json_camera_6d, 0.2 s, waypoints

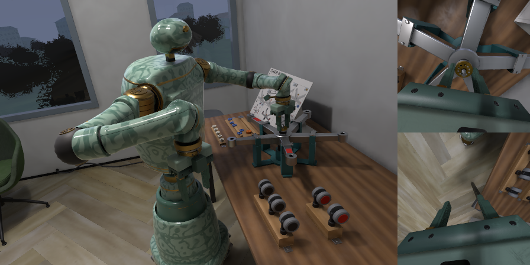R -8 153 727, 13 90 42, 76 -36 54, 63. L 397 -27 1279, 14 90 41, 86 -31 40, 39. Base. Camera 737, -13 -90 -41
{"right": {"position": [-0.008, 0.153, 0.727], "rotation": [-0.636, -0.248, 0.731, 0.761, -0.359, 0.540], "gripper": 0.063}, "left": {"position": [0.397, -0.027, 1.279], "rotation": [-0.488, -0.296, 0.821, 0.862, -0.313, 0.400], "gripper": 0.039}, "base": [0.000, 0.000, 0.000]}

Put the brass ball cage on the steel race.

{"right": {"position": [-0.008, 0.153, 0.727], "rotation": [-0.636, -0.248, 0.731, 0.761, -0.359, 0.540], "gripper": 0.063}, "left": {"position": [0.396, -0.027, 1.280], "rotation": [-0.488, -0.296, 0.821, 0.862, -0.314, 0.399], "gripper": 0.052}, "base": [0.000, 0.000, 0.000]}
